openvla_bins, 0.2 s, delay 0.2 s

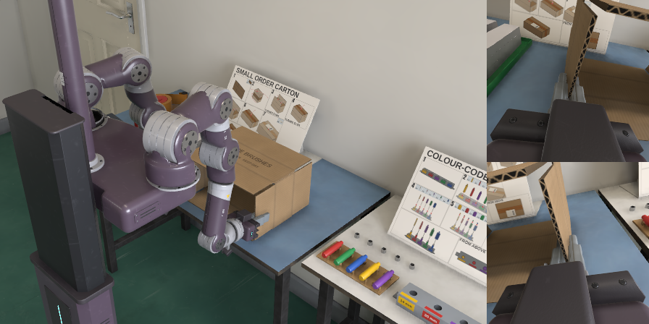R 62 168 1916, 68 -23 70, 72 38 -58, 7. L -171 47 2104, 68 -23 69, 72 38 -58, 7. Base. Camera 2014, 0 -84 -54

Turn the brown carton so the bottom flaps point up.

128 110 115 118 122 135 13 128 110 115 117 122 136 12 128 128 128
